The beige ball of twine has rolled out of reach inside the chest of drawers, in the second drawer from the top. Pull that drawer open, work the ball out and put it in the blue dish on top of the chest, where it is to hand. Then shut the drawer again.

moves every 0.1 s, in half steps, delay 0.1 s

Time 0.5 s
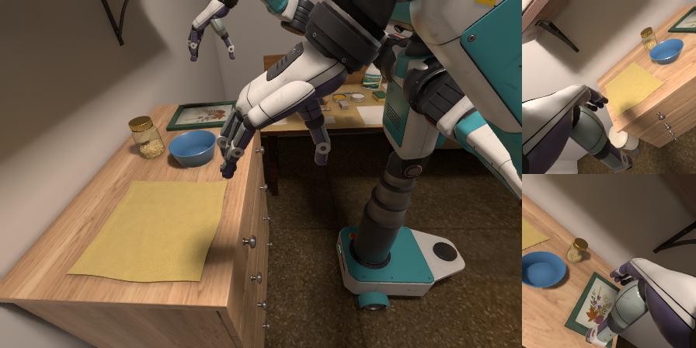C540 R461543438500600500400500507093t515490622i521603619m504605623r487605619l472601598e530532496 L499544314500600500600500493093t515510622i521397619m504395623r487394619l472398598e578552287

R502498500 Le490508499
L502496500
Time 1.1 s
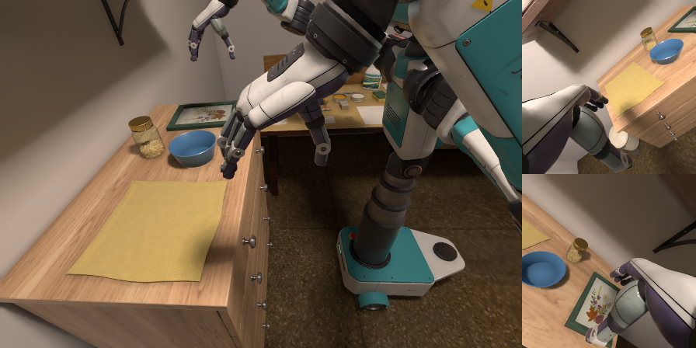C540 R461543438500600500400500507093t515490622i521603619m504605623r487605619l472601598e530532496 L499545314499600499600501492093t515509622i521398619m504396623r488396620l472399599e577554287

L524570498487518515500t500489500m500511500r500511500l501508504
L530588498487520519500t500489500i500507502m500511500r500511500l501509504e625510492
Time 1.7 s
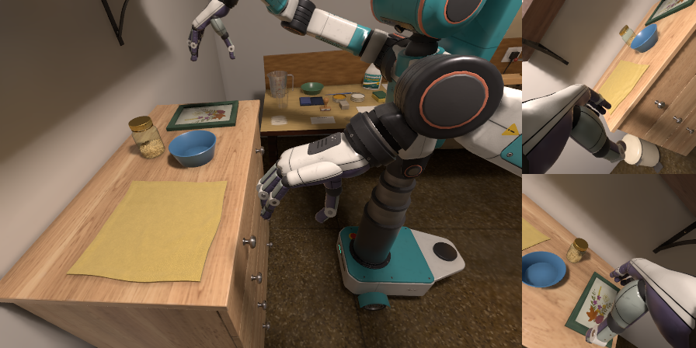C540 R461543437500600500400500507093t515490622i521603619m504605623r487605619l472601598e530532496 L507571312478597487594517470061t515490622i521413623m504415623r488414620l473413605e611558285

L524598504486524523500t500502500l500499500e577512523
L524598506486524523500t500499500i500503500l500502501e565516522
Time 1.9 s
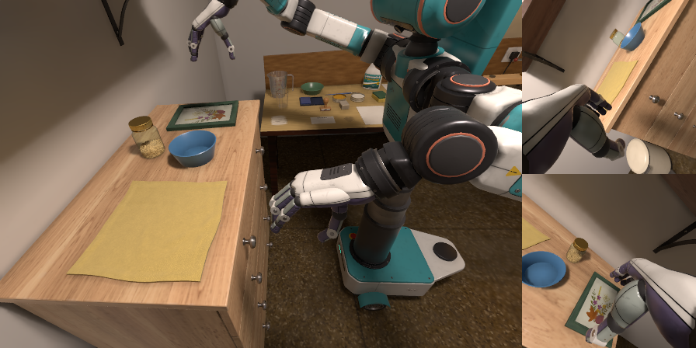C540 R461543438500600500400500507093t515490622i521603619m504605623r487605619l472601598e530532496 L510585312466593483588524458058t515489622i521416623m504417623r488416620l472414605e626559288

L519600509486524525500t500496500i500501500m500502500e551514519
L515600511486524525500t500500499m500501500l500499500e531510514
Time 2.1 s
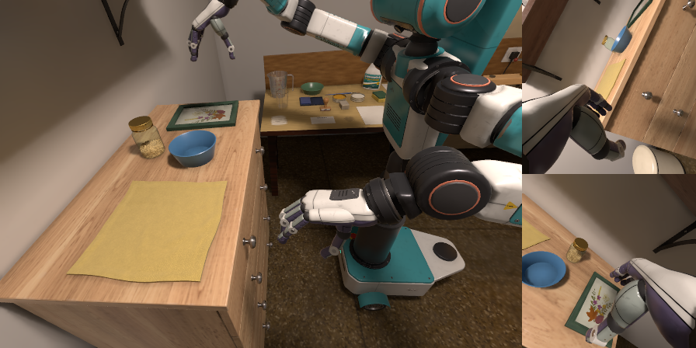C540 R461543437500600500400500507093t515490622i521603619m504605623r487605619l472601598e530532496 L512596313457588481581529449057t515489622i521417623m504417623r488417620l472414605e632560290

L511598515488524525500t500499500l500501500e514498505
L505596518490522525500m500499500e480480493
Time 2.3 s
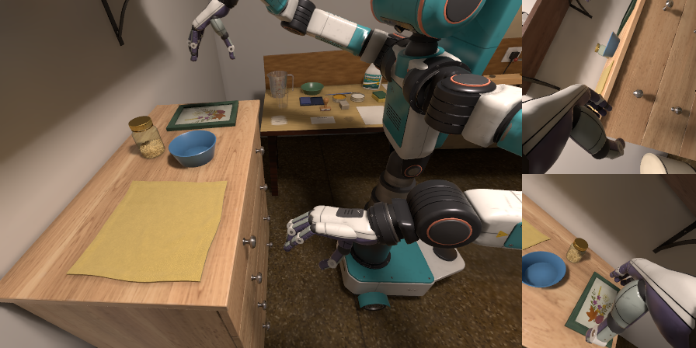C540 R461543438500600500400500507093t515490622i521603619m504605623r487605619l472601598e530532496 L513607314446582482573534440055t515488622i521417623m504418623r488417620l472414605e634561291

L501594520490522525500e447456479
L498594524488522525500e424476473
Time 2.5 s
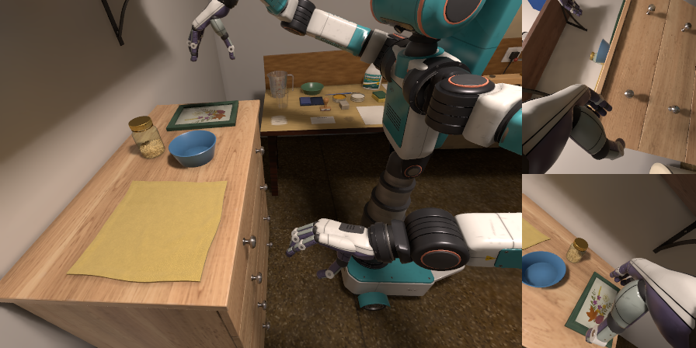C540 R461543437500600500400500507093t515490622i521603619m504605623r487605619l472601598e529532496 L513617316437576484564538433055t515487622i521417623m504418623r488417620l472416606e628556289

L494596528490520527500l500501501
L492592528490518529500
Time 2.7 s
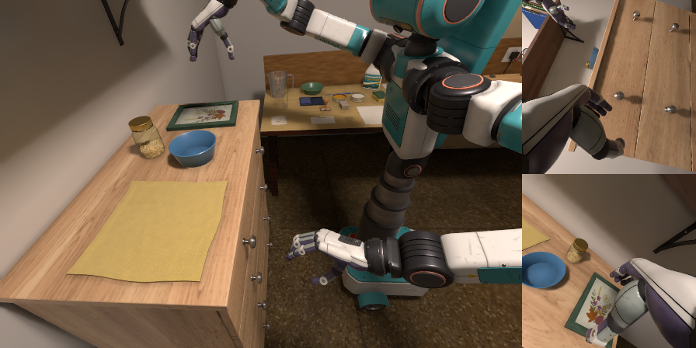C540 R461543438500600500400500508093t515490622i521603619m504605623r487605619l472601598e530532496 L512628320429569486554541427055t515487622i521417623m504417623r488417620l472416606e619557286

R502498498 L490592527490518529500e381534480
R496500498 L484594527490516529500l500499500e354538489
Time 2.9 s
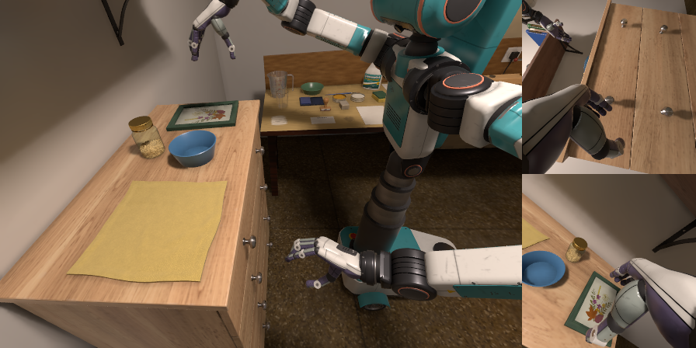C540 R462543438500600500400500508093t515490622i521603619m504605623r487605619l472601598e530532496 L511638323420560489544544421055t515487622i521417623m504417623r488417620l472417606e606561284

R496500498 L482596529492514532500e349560504
L478592531492514534500e364584521
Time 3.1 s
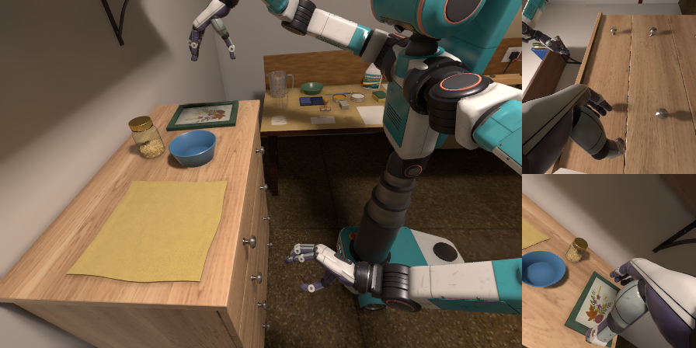C540 R461543438500600500400500508093t515490622i521603619m504605623r487605619l472601598e530532496 L510646325415553492536545418055t515487622i521417623m504417623r488417620l472417606e597564284

L476590533492512534500e392602535
L474590534492512532500
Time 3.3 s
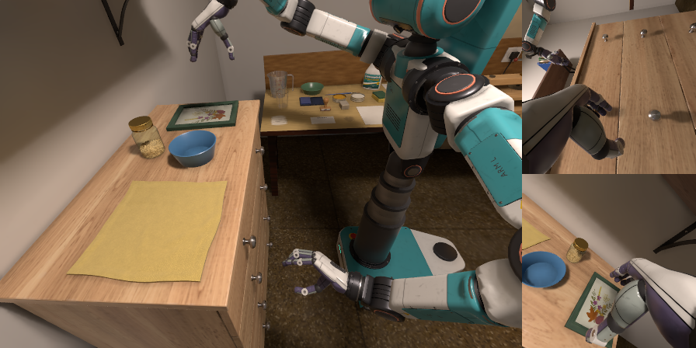C540 R461543437500600500400500507093t515490622i521603619m504605623r487605619l472601598e530532495 L507658329408538496523547415055t515487622i521417623m504417623r488417620l472416606e577579288

L466590536492512532500
R500500502 L456584535492512532500
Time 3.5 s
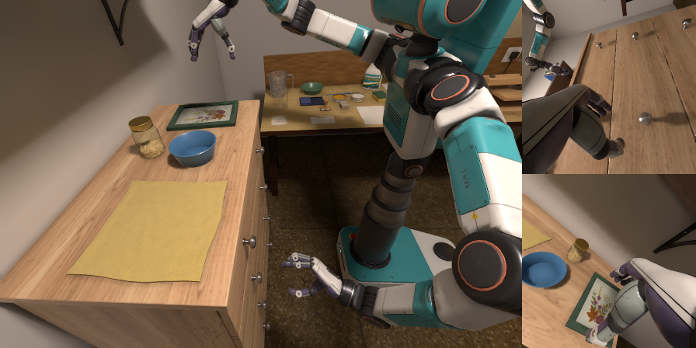C540 R461543437500600500400500507093t515490622i521603619m504605623r487605619l472601598e530532496 L503668333404526500513547412055t515487622i521417623m504417623r488417620l472416606e569592295

L446578531492512530500
L436554522492510524500
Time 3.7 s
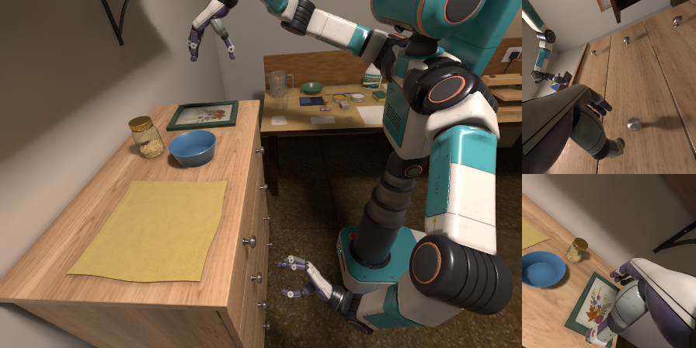C540 R461543437500600500400500507093t515490622i521603619m504605623r487605619l472601598e530532496 L498676337401514504503545411055t515487622i521417623m504417623r488417620l472416606e563604304

L429524513495506514500
L436504504496502506500
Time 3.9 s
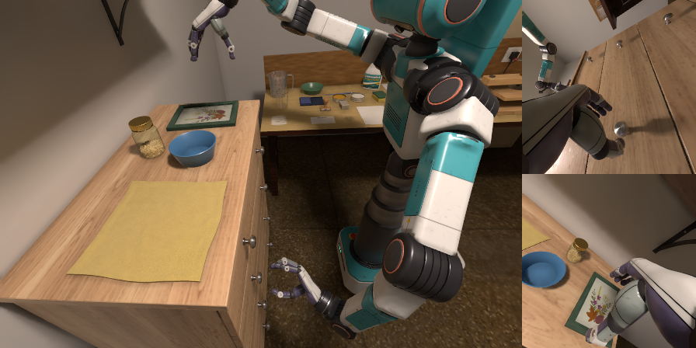C540 R461543437500600500400500508093t515490622i521603619m504605623r487605619l472601598e530532496 L491681339401506508495543410055t515487622i521417623m504417623r488417620l472416606e559611311

L452498501e476506523
L472498500
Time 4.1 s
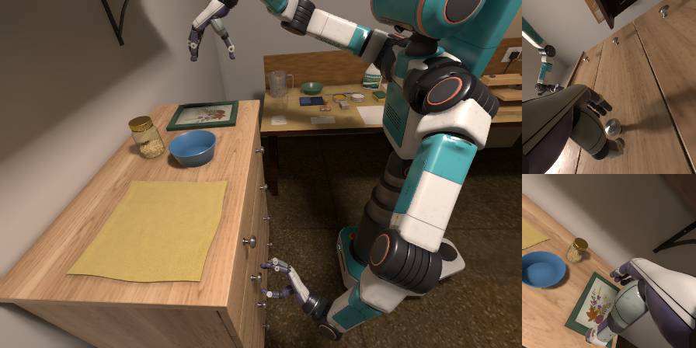C540 R461543438500600500400500508093t515490622i521603619m504605623r487605619l472601598e530532496 L484681340400505509494542410055t515487622i521417623m504417623r488417620l472416606e557612314

R500500502
hold
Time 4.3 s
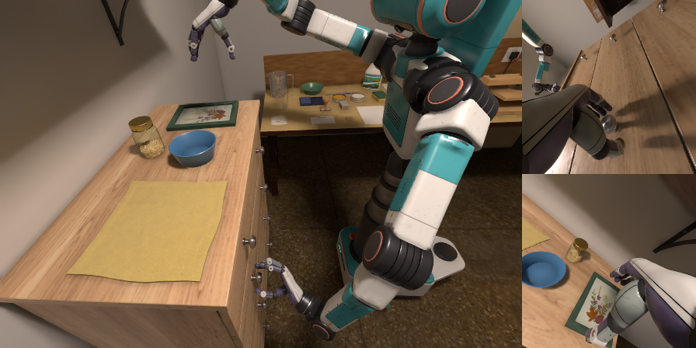C540 R461543437500600500400500507093t515490622i521603619m504605623r487605619l472601598e530532496 L482681340400505508494542409055t515487622i521417623m504417623r488417620l472416606e556612315

hold
L500498500m500501500
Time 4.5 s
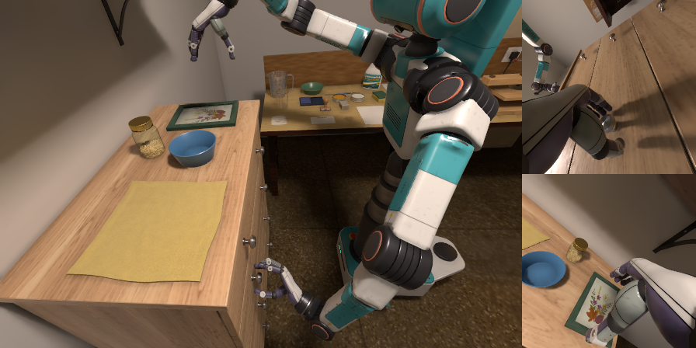C540 R461543438500600500400500507093t515490622i521603619m504605623r487605619l472601598e530532496 L482681340400505508495542409055t515487622i521417623m504417623r488417620l472416606e556612315

L496498500t500497500i500503500m500504500r500504500l500504501
L492498499t500495500i500504500m500505500r500505500l500505501
Li500504500m500505500r500505500
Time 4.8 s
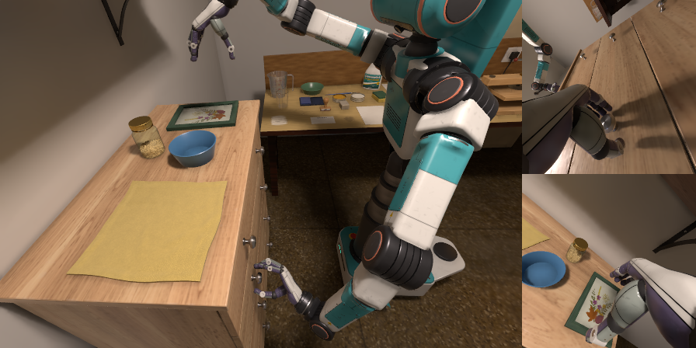C540 R461543438500600500400500507093t515490622i521603619m504605623r487605619l472601598e530532496 L481681340400505508495542409052t515486622i521419623m504419623r488419620l472417606e556612315

Li500504500m500505500r500505500l500504501
Li500504500m500505500r500505500
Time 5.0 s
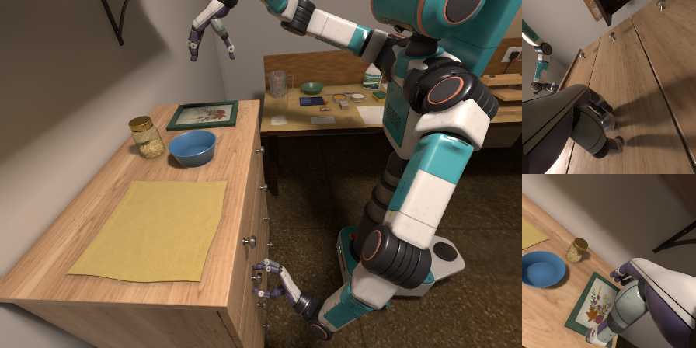C540 R461543438500600500400500507093t515490622i521603619m504605623r487605619l472601598e530532496 L481681340400505508495542409047t515483622i521421623m504422623r488421620l472420607e556612315

Li500505500m500505500r500506500l500504501
Lt500498500i500506500m500505500r500506500l501505501
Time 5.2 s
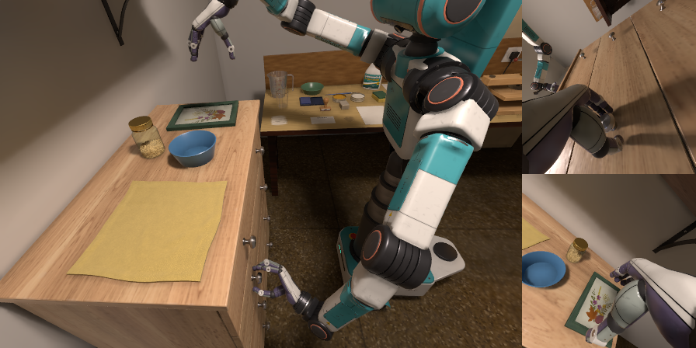C540 R461543438500600500400500507093t515490622i521603619m504605623r487605619l472601598e530532496 L481681340400505508495542409043t515482622i521423623m504425623r488424620l472422607e556612315

Lt500497500i500506500m500505500r500506500l501505500
Lt500495500i500506500m500505500r500506500l500505500
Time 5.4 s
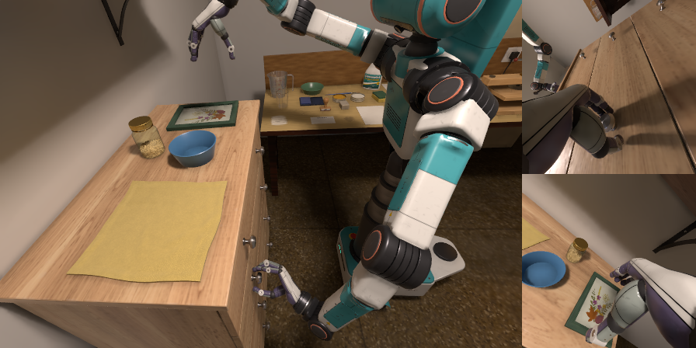C540 R461543438500600500400500507093t515490622i521603619m504605623r487605619l472601598e530532496 L481681340400505508495542409038t515481622i521427623m504429623r488429620l472425608e556612315

L500498500t500495500i500506500m500505500r500506500l500504500
Lt499495500i500506500m500505500r500506500l500506500
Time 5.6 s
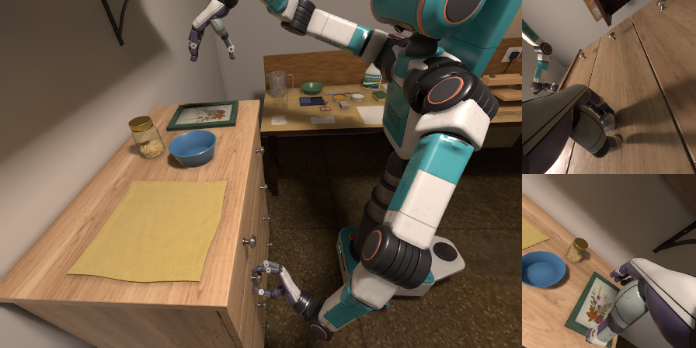C540 R461543438500600500400500507093t515490622i521603619m504605623r487605619l472601598e530532496 L481681340400505508495542409032t516479622i521431623m504432623r488432620l472429608e556612315

Lt499495500i500501500m500505500r500506500l500506500
Lt500494500m500501500r500506500l500505500
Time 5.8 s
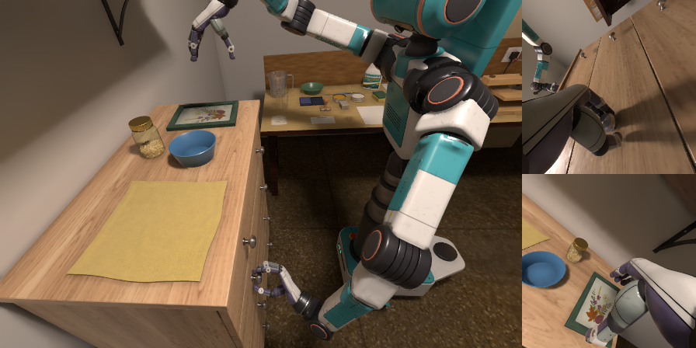C540 R461543438500600500400500507093t515490622i521603619m504605623r487605619l472601598e530532496 L481681340400505508495542409028t515476622i521432623m504434623r488436620l472432608e556612315

Lt500494500r500506500l500505500
Lt500494499r500506500l500504500
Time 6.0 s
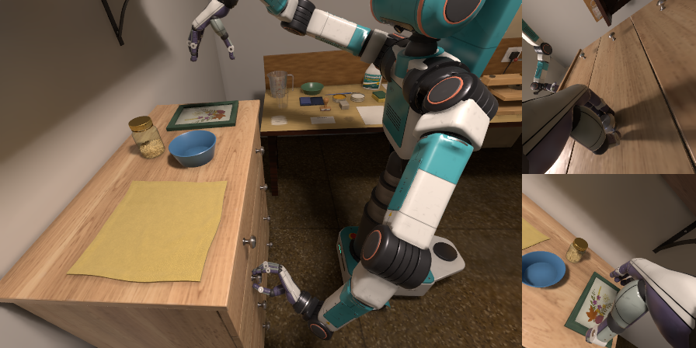C540 R461543438500600500400500507093t515490622i521603619m504605623r487605619l472601598e530532496 L481681340400505508495542409025t515473622i521431624m504434624r488440620l472435608e556612315

Lt500497499r500506500l500504500
Lt502484494i499515497m500507498r500499500
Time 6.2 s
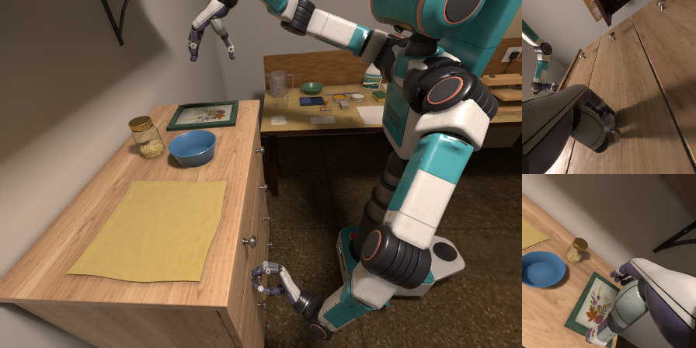C540 R461543438500600500400500507093t515490622i521603619m504605623r487605619l472601598e530532496 L481681340400505508495542409023t515471622i521431624m504434623r488443620l472438608e556612315

Lt504470486i499524494m500512496
Lt506460477i499530490m500515494
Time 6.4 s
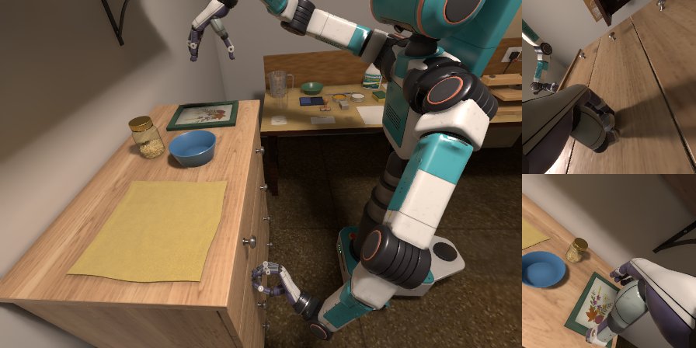C540 R461543438500600500400500507093t515490622i521603619m504605623r487605619l472601598e530532496 L480681340400505508495542409022t515470622i521432623m504434623r488445620l472439608e556612315

L512498497
L528498496i499527491
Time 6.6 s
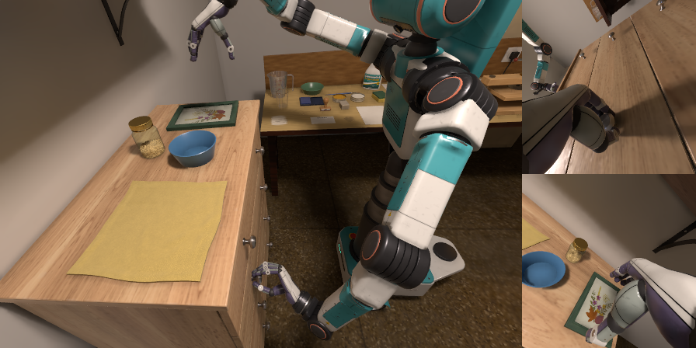C540 R461543438500600500400500507093t515490622i521603619m504605623r487605619l472601598e530532496 L480681340400505508494542409017t515468621i519435623m503437622r488442620l472440608e555612315

L549496493t506461477
L567496490
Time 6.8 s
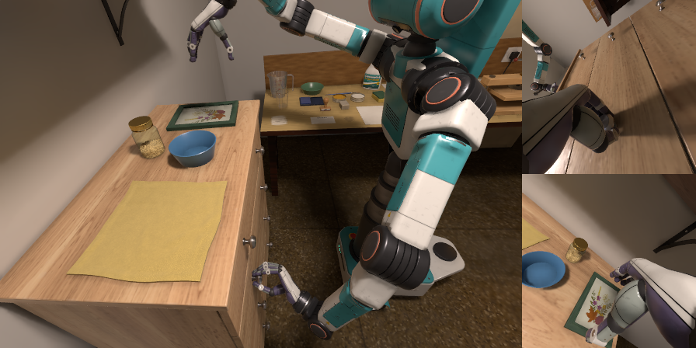C540 R460543438500600500400500507093t515490622i521603619m504605623r487605619l472601598e530532496 L482681340400505508495542409017t516468621i520435623m503437622r488442620l472440608e557611313

L587498492
L599498490e534482464
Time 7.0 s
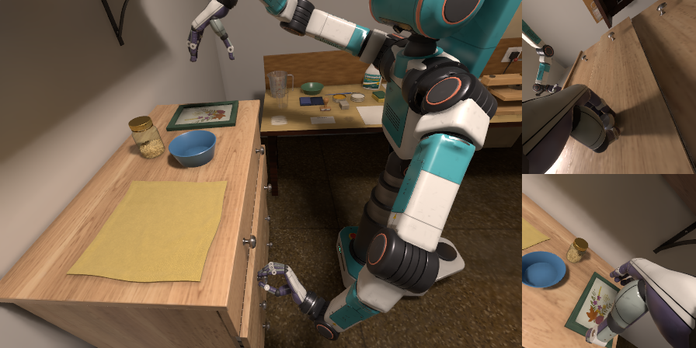C540 R461543437500600500400500507093t515490622i521603619m504605623r487605619l472601598e530532496 L487681340400505508495542409016t516468621i523436623m503437623r488442620l472440608e558611312

L611498489e534482466
R504496500 L615498489e538486470
